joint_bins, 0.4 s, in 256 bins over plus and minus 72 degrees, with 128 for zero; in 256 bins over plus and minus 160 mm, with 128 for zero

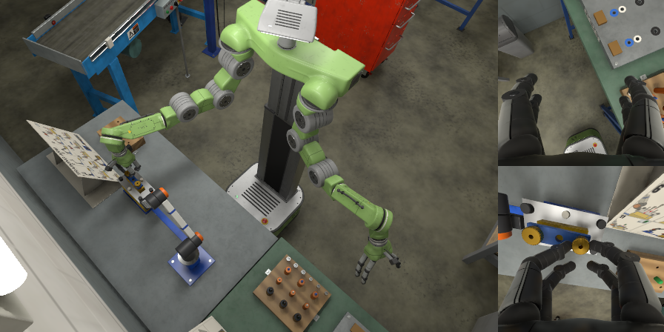R joints 13 31 53 16 136 125 -160, 633 -320 191, 0 0 -100, 22 -97 0, 24, tips 19 -20 147, 18 20 147, -18 17 146, -18 -17 146. L joints 70 -6 73 56 37 -113 121, 269 719 261, 17 47 -87, 91 -42 -5, 126, tips 18 74 147, 18 -74 147, -18 -74 147, -18 74 147. Torso joints 760. Base. Camera 845 541 1505, -39 -32 -86, -68 73 4

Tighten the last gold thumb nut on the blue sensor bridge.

126 128 121 140 123 136 187 13 128 137 125 128 116 123 128 116 124 128 140 124 128 128 128 128 128 128 128 255 128 128 128 128 128 128 128 128 128 128 128 128 128 128 128 128
